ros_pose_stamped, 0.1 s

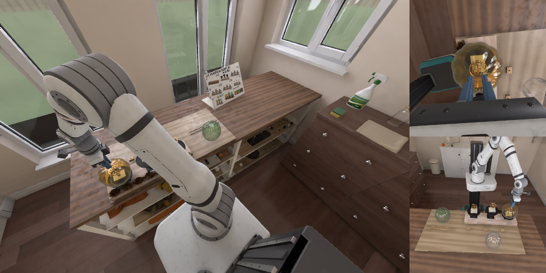R 527 239 213, 0 0 -100, 99 -15 0, 17. Base. Head -40 49. Camera -17 100 791, 50 -42 -76, -64 -77 0
pose: {position: {x: 0.5274, y: 0.2386, z: 0.2129}, orientation: {x: 0.757, y: 0.653, z: 0.002, w: 0.001}}
gripper: {position: 0.0169}
base: {forward: 0.0000, left: 0.0000, turn_left: 0.000}
head: {pan: -0.698, tilt: 0.856}

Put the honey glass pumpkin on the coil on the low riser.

pose: {position: {x: 0.5271, y: 0.2382, z: 0.2162}, orientation: {x: 0.757, y: 0.653, z: 0.002, w: 0.001}}
gripper: {position: 0.0087}
base: {forward: -0.0001, left: 0.0000, turn_left: 0.000}
